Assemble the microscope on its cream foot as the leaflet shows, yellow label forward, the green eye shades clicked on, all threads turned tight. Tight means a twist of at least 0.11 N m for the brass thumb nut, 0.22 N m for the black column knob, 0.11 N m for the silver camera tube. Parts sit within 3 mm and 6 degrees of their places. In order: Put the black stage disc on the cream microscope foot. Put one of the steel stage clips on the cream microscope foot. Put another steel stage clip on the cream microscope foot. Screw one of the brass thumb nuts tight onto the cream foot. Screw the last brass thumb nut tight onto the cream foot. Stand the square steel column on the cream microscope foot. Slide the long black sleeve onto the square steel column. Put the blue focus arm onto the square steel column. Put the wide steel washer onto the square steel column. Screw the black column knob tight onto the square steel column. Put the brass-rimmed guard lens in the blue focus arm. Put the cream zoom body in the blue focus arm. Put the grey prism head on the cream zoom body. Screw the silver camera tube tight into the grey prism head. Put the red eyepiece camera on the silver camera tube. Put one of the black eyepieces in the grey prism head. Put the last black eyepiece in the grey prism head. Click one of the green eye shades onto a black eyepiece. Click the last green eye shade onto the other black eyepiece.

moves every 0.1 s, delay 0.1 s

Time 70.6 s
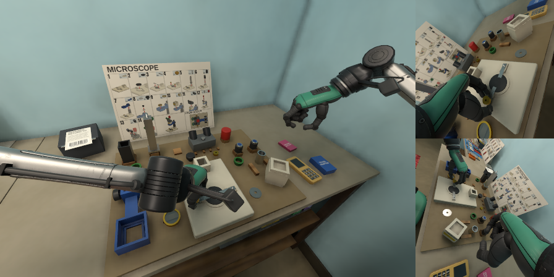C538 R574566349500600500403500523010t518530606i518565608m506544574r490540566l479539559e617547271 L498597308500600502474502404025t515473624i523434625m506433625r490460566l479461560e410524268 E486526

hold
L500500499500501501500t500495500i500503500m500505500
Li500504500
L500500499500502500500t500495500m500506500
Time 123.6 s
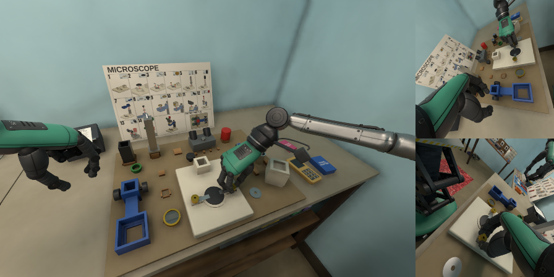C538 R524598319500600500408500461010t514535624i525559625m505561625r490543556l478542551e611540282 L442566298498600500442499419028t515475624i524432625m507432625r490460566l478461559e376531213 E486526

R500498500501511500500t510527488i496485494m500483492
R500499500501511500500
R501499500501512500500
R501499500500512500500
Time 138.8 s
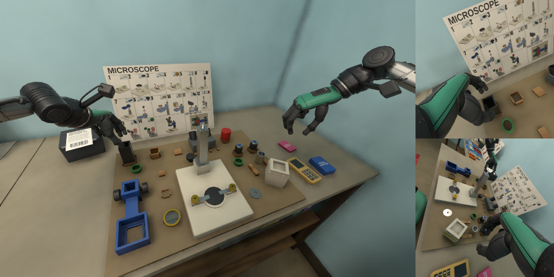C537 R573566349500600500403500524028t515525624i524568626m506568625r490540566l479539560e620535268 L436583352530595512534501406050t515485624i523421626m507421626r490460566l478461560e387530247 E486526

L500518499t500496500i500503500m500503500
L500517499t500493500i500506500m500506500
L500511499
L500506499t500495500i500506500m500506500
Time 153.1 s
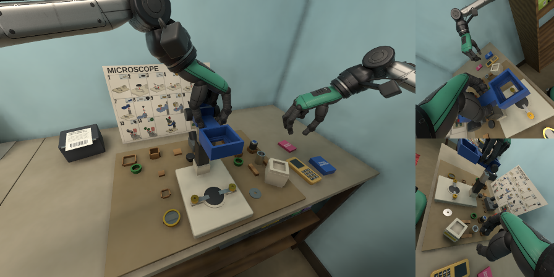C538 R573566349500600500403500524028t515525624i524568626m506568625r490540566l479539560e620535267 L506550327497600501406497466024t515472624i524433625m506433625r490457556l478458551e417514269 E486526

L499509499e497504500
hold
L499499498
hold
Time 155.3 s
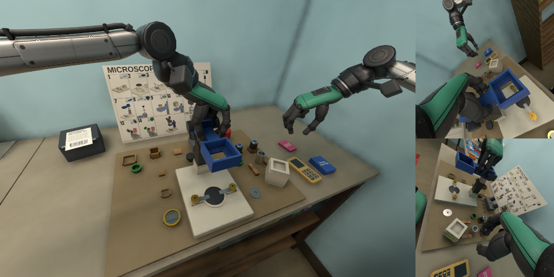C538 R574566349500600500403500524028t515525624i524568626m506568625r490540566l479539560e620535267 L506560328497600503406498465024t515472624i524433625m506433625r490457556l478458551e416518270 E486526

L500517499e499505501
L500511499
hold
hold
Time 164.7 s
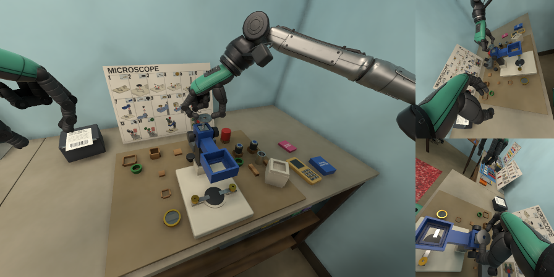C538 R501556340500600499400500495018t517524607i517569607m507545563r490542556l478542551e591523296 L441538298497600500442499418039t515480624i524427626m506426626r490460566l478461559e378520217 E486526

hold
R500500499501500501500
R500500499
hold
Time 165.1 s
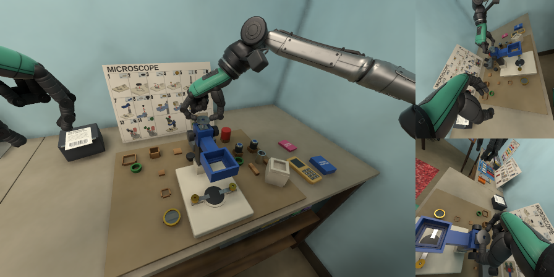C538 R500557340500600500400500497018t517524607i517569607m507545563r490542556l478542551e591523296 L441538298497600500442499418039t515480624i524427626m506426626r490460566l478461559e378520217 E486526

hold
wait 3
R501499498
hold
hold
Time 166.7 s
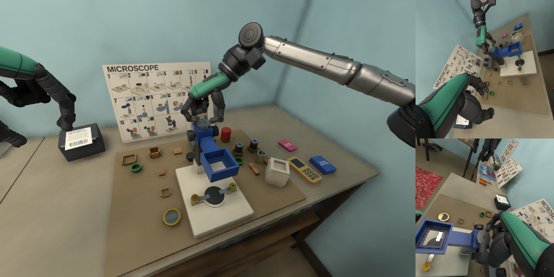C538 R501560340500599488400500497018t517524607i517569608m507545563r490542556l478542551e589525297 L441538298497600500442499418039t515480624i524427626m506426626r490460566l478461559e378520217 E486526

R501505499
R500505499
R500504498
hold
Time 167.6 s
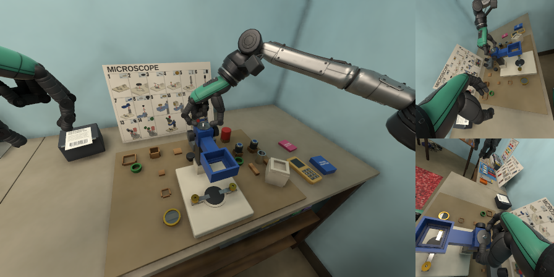C538 R501562340500599488400500497018t517524607i517569608m507545563r490542556l478542551e589526297 L441538298497600500442499418039t515480624i524427626m506426626r490460566l478461559e378520217 E486526

hold
Rt500504499i501496499
Rt500501500i500499500
Rt500499500i500501500
Rt500498500i500502500
Rt500497500i500503500
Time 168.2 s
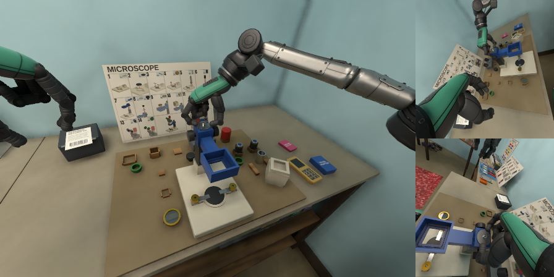C538 R501562340500599488400500497019t517524607i517569608m507545563r490542556l478542551e589526297 L441538298497600500442499418039t515480624i524427626m506426626r490460566l478461559e378520217 E486526

Rt499493500i499507500m500499504r500498503l500499501
Rm500498507r500498506l501498505
Rt499497500m500498507r500498506l500498504
Rt500499500m500500506r500500503l501498505
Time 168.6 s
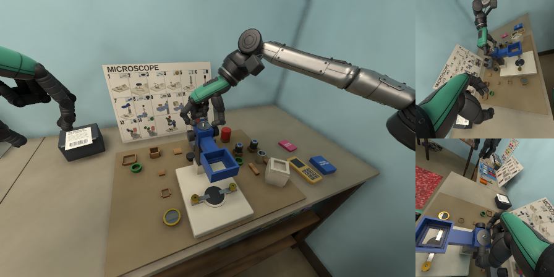C538 R501562340500599488400500497027t516517607i516576608m507544567r490541559l478541553e589526297 L441538298497600500442499418039t515480624i524427626m506426626r490460566l478461559e378520217 E486526

Rm500501504r500500502l500499504
Rr500500502l501500504
R500499499r500500502l500500502
R500497499m500500501r500500502
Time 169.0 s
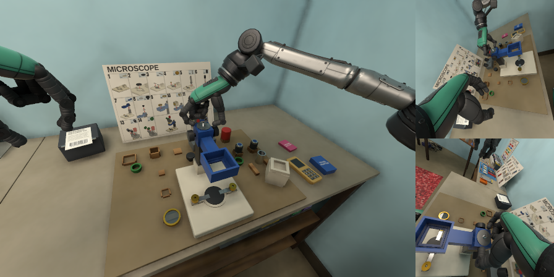C538 R501562340500599488400500497029t516516607i516577608m507544573r490540563l479539558e589526297 L441538298497600500442499418039t515480624i524427626m506426626r490460566l478461559e378520217 E486526

R500492500r500500502
R499485502500500499500
R496478506
R494477508
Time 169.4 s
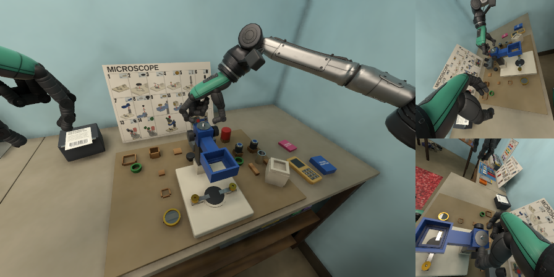C538 R500559340501599488400500497029t516516607i516577608m507544574r490540566l478539559e588525297 L441538298497600500442499418039t515480624i524427626m506426626r490460566l478461559e378520217 E486526

R493484507
R495493504
hold
R500499499
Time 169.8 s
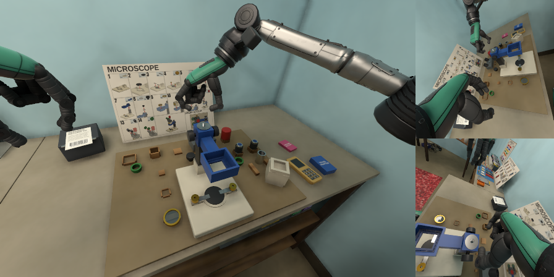C538 R498552344501599488400501497029t516516607i516577608m507544574r490540566l478539559e583522299 L441538298497600500442499418039t515480624i524427626m506426626r490460566l478461559e378520217 E486526

R501499499
hold
Ri500501501
Rt501497506i500505508m499500508
Rt501489514i502515515m498508528
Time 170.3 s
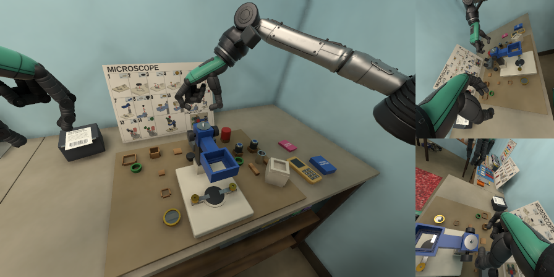C538 R498552344501599488400501497030t516516607i516578609m506544575r490540566l478539559e583522299 L441538298497600500442499418039t515480624i524427626m506426626r490460566l478461559e378520217 E486526

Rt500480515i504523514m499535545
Rt496477509i505521507m500556539
Rt500484502i506510501m502550519
Rt500493500i504503500m502526503
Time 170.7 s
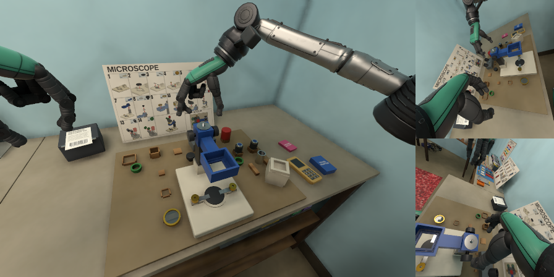C538 R498552344501599488400501497089t515492624i521605624m505588625r490540566l478539559e583522299 L441538298497600500442499418039t515480624i524427626m506426626r490460566l478461559e378520217 E486526

Rt500497499m501511499
Rm500505500
hold
hold
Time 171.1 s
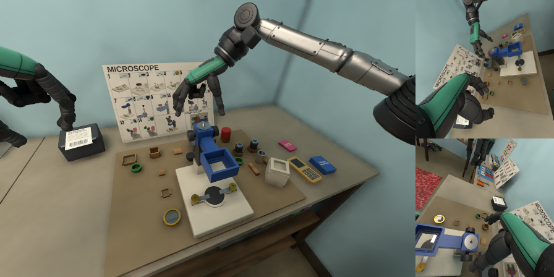C538 R498552344501599488400501497096t515488623i524606624m506606625r490540566l478539559e583522299 L441538298497600500442499418039t515480624i524427626m506426626r490460566l478461559e378520217 E486526

hold
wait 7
R500496499t500506502i500495501m500498500
R499493501501499501500t500513502i500489501m500492500
R496493506502496501500t500516501i500485501m500488500
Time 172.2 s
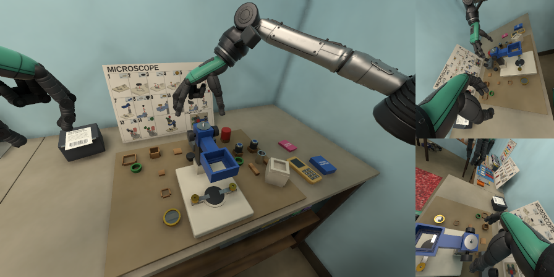C538 R498552344501599488400501497096t515489623i524604625m506606625r490540566l478539559e583522299 L441538298497600500442499418039t515480624i524427626m506426626r490460566l478461559e378520217 E486526

R493497510503493501500t500512500i500488500m500488500
R490510512503491501500t500510500i500488500m500488500
R489524513503489501500t500511500i500488500m500488500e479509508
R491534511503488501500t500507500i500490500m500488500e481513508
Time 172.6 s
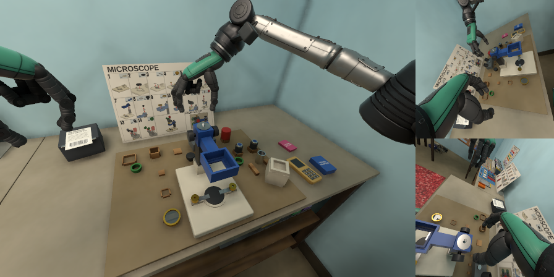C538 R495551348500600492401499488067t515506625i523587625m506591625r490540566l478539559e577523302 L441538298497600500442499418039t515480624i524427626m506426626r490460566l478461559e378520217 E486526

R493538509504487501500t500504500i500495500m500490500e483516507
R494539507503487501500t500503500i500497500m500495500e484518505
R495539505503487501500m500497500e484519505
R497541503503487501500t500499500i500499500m500499500e485520505
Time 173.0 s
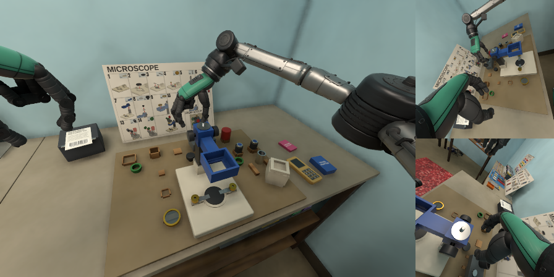C538 R492567353500600496405499470048t515514625i523577625m506578626r490540566l478539559e570529304 L442538298497600500442499418039t515480624i524427626m506426626r490460566l478461559e378520217 E486526

R498540503502487501500t500506499i500496499m500495499r500500499e483519504
R498538501502488500500t500502500i501500500m500499500r500500501
R498535500502489500500t500505500i500498500m500498500r500501500
R499528499501491500500t500499500i500502500m500502500r500500501
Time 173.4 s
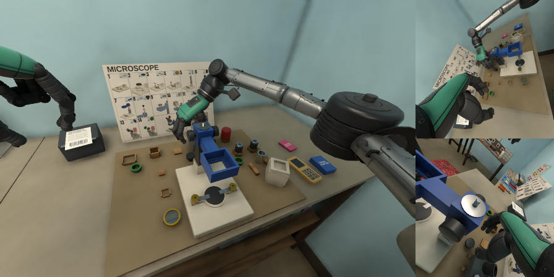C538 R490584354499600499412499453041t515518624i524574625m506575625r490540566l478539559e564537306 L441538298497600500442499418039t515480624i524427626m506426626r490460566l478461559e378520217 E486526

R500522499500494500500
R501515499501496500500i500502500
R500509499
R500504499
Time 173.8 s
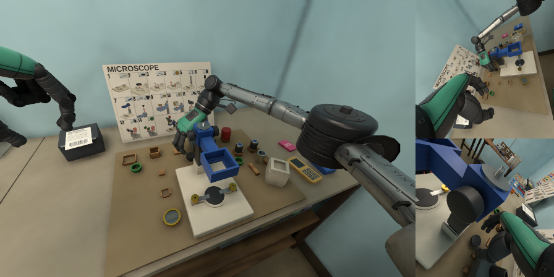C538 R490594355499600500417499444044t515517624i524576625m506576625r490540567l478539559e560542306 L442538298497600500442499418039t515480624i524427626m506426626r490460566l478461559e378520217 E486526

hold
hold
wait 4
R501507498
R501514498t500503500i500498500m500498500
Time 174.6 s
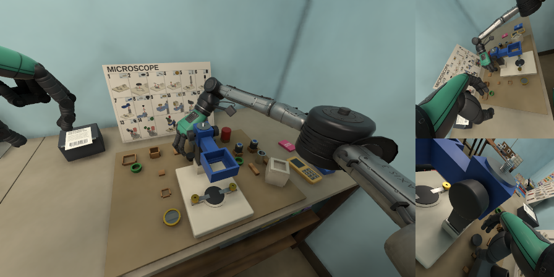C538 R490595355499600500417499444044t515517624i524576625m506576625r490540567l478539559e560542306 L441538298497600500442499418039t515480624i524427626m506426626r490460566l478461559e378520217 E486526

R501518498499500500500t500505500i500496500m500495500
R501516498t500505500i500496500
R501510498t500504500i500496500m500495500
Rt500504500i500496500m500495500
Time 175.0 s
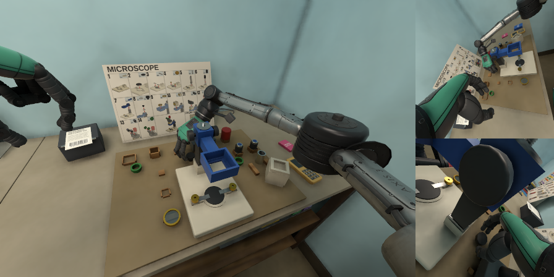C538 R490602354499600499417499444036t515521624i524573625m506572625r490540567l478539559e559546306 L441538298497600500442499418039t515480624i524427626m506426626r490460566l478461559e378520217 E486526

Ri500496500m500495500
Rt500504500i500496500m500495500
Rt500499500i500496500m500501500
Ri500496500
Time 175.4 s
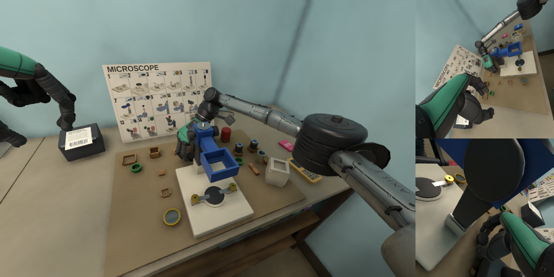C538 R490603354499600499417499444029t515524624i524568625m506568626r490540567l478539559e559546306 L441538298497600500442499418039t515480624i524427626m506426626r490460566l478461559e378520217 E486526

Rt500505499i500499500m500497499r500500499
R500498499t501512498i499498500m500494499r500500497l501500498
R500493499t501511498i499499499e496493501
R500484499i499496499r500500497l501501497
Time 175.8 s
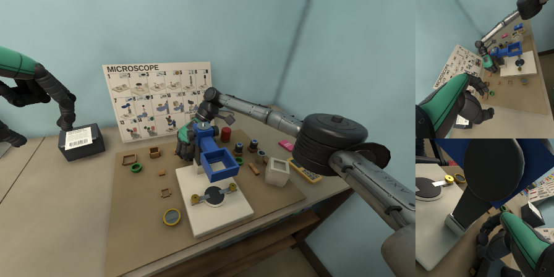C538 R490603355499600499417499444028t515524624i524567626m506567625r490540565l479539559e559546306 L441538298497600500442499418039t515480624i524427626m506426626r490460566l478461559e378520217 E486526

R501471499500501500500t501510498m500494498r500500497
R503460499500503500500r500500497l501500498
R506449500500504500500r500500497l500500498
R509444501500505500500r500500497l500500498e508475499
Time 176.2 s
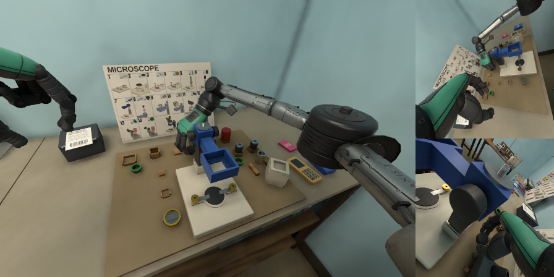C538 R490595355499600499417499445027t515525624i523567626m506567626r490540562l479540556e561541306 L441538298497600500442499418039t515480624i524427626m506426626r490460566l478461559e378520217 E486526

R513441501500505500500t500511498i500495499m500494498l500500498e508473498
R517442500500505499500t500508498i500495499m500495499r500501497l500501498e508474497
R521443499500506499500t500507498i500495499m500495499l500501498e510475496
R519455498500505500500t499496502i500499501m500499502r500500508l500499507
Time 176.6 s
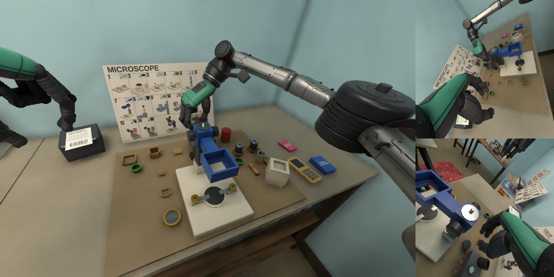C538 R495571356499600500413499451012t516535622i523563625m506562624r490540559l479540553e566530305 L441538298497600500442499418039t515480624i524427626m506426626r490460566l478461559e378520217 E486526

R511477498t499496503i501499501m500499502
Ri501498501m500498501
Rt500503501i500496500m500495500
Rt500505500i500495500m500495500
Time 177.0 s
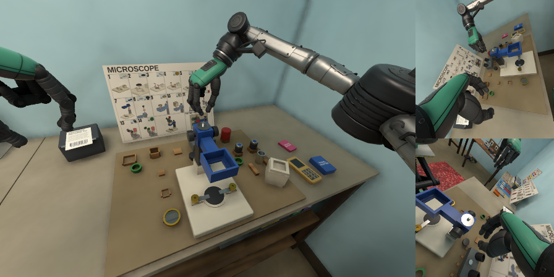C538 R501556355499600500411500455009t515534624i524559625m506558625r490540566l479539559e569525304 L441538298497600500442499418039t515480624i524427626m506426626r490460566l478461559e378520217 E486526

Rt500505500i500495500m500495500
Rt500501500i500499500m500501500
R499498498t500492500i500508500m500510500
R497498499t500486500i500514500m500516500
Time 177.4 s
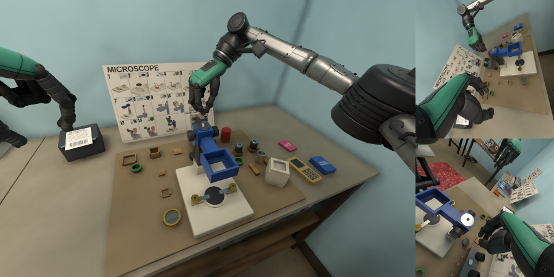C538 R501556355500600500411500455000t515539625i524554626m506553625r490540566l479539560e569525304 L441538298497600500442499418039t515480624i524427626m506426626r490460566l478461559e378520217 E486526

R494508499500499500500t500483500i500518500m500518500
R491523499500498500500t500486500i500514500m500514500
R490538499500497500500
R490547500500497500500m500503500
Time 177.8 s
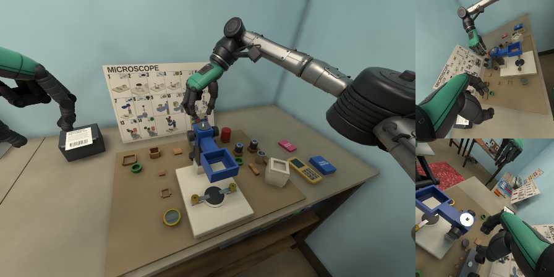C538 R498560356500600500411500454037t515521625i524573625m506573625r490540566l479539560e567527305 L441538298497600500442499418039t515480624i524427626m506426626r490460566l478461559e378520217 E486526

R491551500500497500500e493521502
R492552499501497500500e492520502
R493547499501497501500e492520502
R495540499e491518502
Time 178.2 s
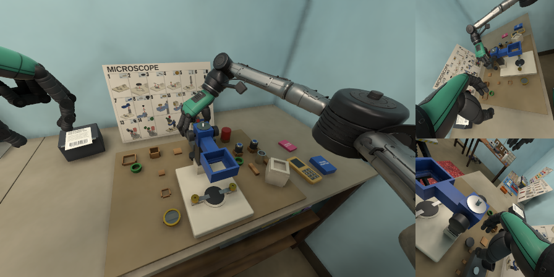C538 R494581356500600499413500450043t515518625i524576625m506576625r490540566l479539560e565536306 L441538298497600500442499418039t515480624i524427626m506426626r490460566l478461559e378520217 E486526

R498530499500499500500
R499518499501499500500
R499510498
hold
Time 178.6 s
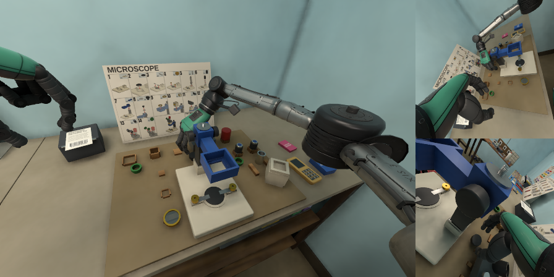C538 R493595356499600500414499448043t515518625i524576625m506576625r490540566l479539560e563542306 L441538298497600500442499418039t515480624i524427626m506426626r490460566l478461559e378520217 E486526

hold
hold
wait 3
R501507499
R501514499t500504500i500497500m500497500
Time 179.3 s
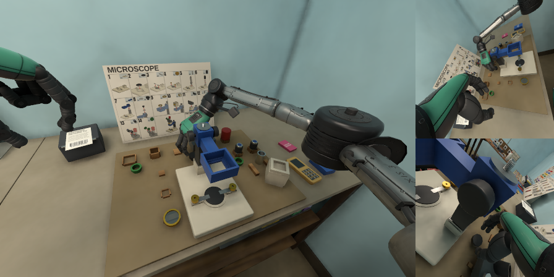C538 R492596356499600500415499448043t515518625i524576625m506576625r490540566l479539560e563542306 L441538298497600500442499418039t515480624i524427626m506426626r490460566l478461559e378520217 E486526

R501517498499499500500t500506500i500495500m500495500
R500515498t500506500i500495500m500495500
R500510499t500505500i500495500m500495500
Rt500505500i500495500m500495500
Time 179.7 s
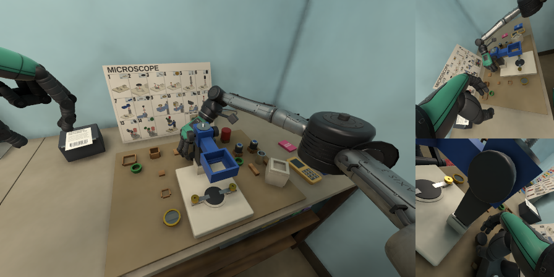C538 R492602356499600499415499448034t515523625i524571625m506572625r490540566l479539560e561545306 L441538298497600500442499418039t515480624i524427626m506426626r490460566l478461559e378520217 E486526

Rt500505500i500495500m500495500
Rt500503499i499498499m500499499
Rt501511497i499495499m500496498r500500498l500500498
Rt502519495i499492498m500493497r500500497l501500497
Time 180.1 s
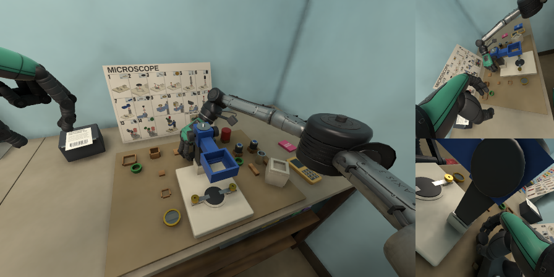C538 R492603356499600499415499447028t515525625i524568626m506568626r490540566l479539560e561546306 L441538298497600500442499418039t515480624i524427626m506426626r490460566l478461559e378520217 E486526

Rt502520494i499490497m500491497r500500497
R501498498t502520494i498489497m500490497r500500497l501501497
R501493498i498489497r500500497
R500484499r500500497l500500498
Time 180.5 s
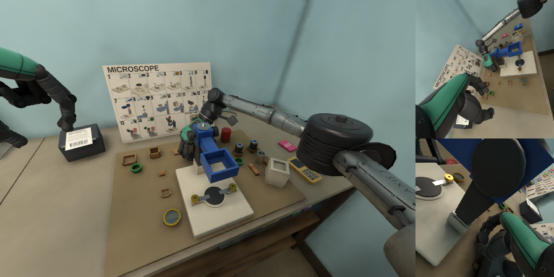C538 R492603356499600499415499447026t515527624i524568625m506568625r490540563l479539556e561546306 L441538298497600500442499418039t515480624i524427626m506426626r490460566l478461559e378520217 E486526

R501471499500501500500r500500497l500500498
R503459500500503499500e505480500
R506449500500504500500r500501497l500501498e507475500
R509444499500504500500e508475499
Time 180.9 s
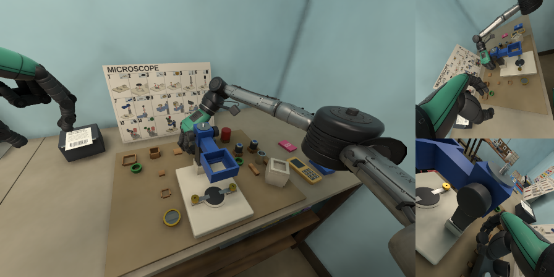C538 R493592356500600499414499449026t515527624i524568625m507568625r491540559l479540553e563541306 L441538298497600500442499418039t515480624i524427626m506426626r490460566l478461559e378520217 E486526

R513441499500504500500e508475498
R516442498500504499500r499501499l500501499e507475497
R520443497500504500500
R522445493500504500500
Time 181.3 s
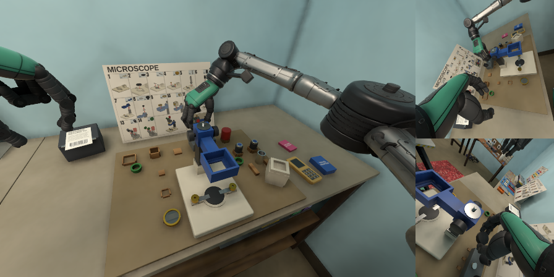C538 R498568356500600500411500454026t515527624i524568625m507568625r490541557l479541552e568530305 L441538298497600500442499418039t515480624i524427626m506426626r490460566l478461559e378520217 E486526

R520451482500504500500t501519494r500501499
R512458471500504500500e525483490
R499479466499504500500
R488499466499503500500
